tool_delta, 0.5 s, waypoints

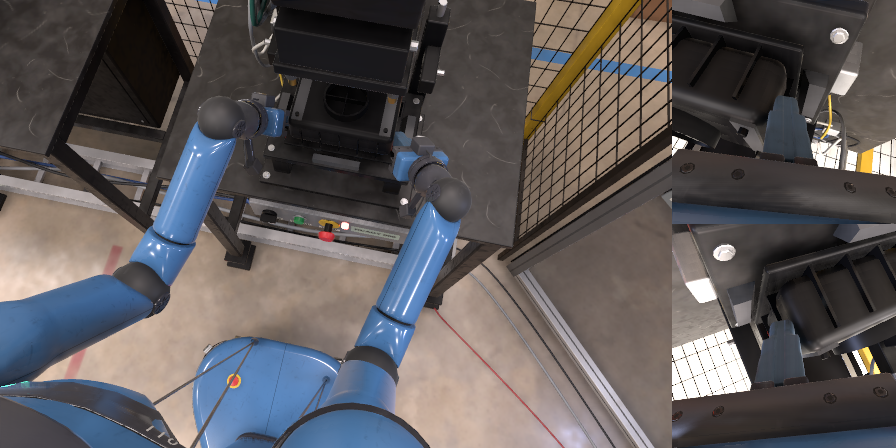R 131 862 458, -26 55 79, -96 -26 -14, 0. L -104 862 508, 36 80 48, -92 21 34, 0. Camera 1969, 0 95 31, 100 0 0

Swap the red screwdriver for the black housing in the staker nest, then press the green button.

R509500507497500500500 L506499508504500500500
